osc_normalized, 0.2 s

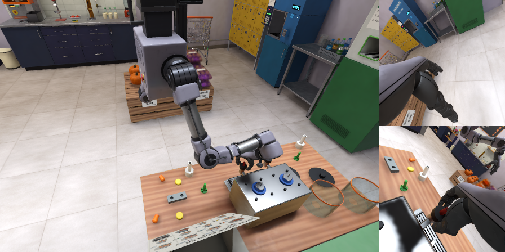R 361 -351 201, 1 0 -100, -44 90 0, 42, tips 15 18 124, 23 75 125, 5 76 125, -11 40 66, -27 38 59. L 341 341 293, 0 0 -100, -87 -50 -1, 96, tips 15 12 123, 26 -105 124, 5 -106 125, -16 -106 122, -40 -102 103. Base. Camera -174 -871 1038, 28 72 -64, 94 -34 3

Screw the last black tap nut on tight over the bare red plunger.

[-0.001, -0.001, -0.005, 0.000, 0.012, 0.005, 0.12, 0.000, 0.000, 0.000, 0.000, 0.000, 0.000, 0.000, 0.000, 0.000, 0.000, 0.000, 0.000, 0.000, 0.000, 0.000, 0.000, 0.000, 0.000, 0.000, 0.000, 0.000, -1.00, 0.000, 0.000, 0.000, 0.000, 0.000, 0.000, 0.000, 0.000, 0.000, 0.000, 0.000, 0.000, 0.000, 0.000, 0.000, 0.000, 0.000, 0.000]
